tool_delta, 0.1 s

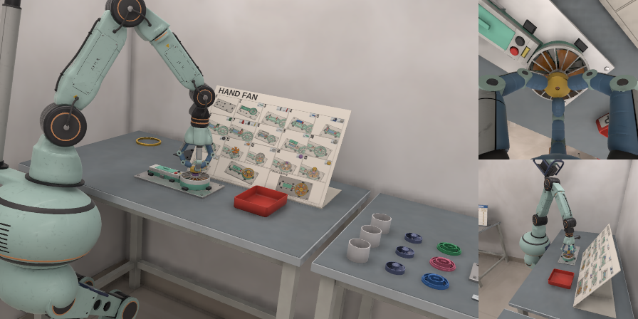R -92 580 1670, -1 100 0, 94 1 -34, 29, tips 0 -24 132, 19 11 133, -19 11 133. Base. Camera 646, 3 30 95, 100 -9 0

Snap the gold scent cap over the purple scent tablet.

R498502501499500500485t500503498i497497498m503499499 B500500500
